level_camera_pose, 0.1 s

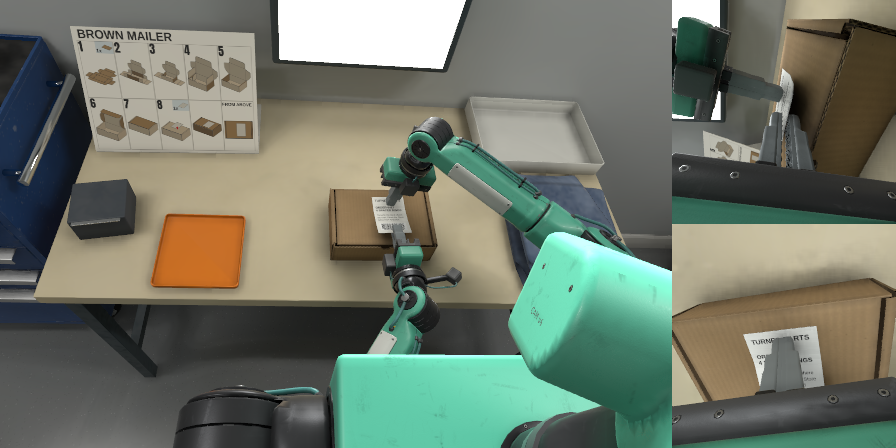R 199 842 619, -19 98 -1, 98 19 3, 0. L 204 837 526, -6 23 97, 1 97 -23, 5. Base. Camera 1733, 7 84 54, 100 -8 0
R550711405481598499598519503000 L551709381494523597501597477005 B500500500

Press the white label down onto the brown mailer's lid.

R550712405481598499598519503001 L551709381494523597501597477012
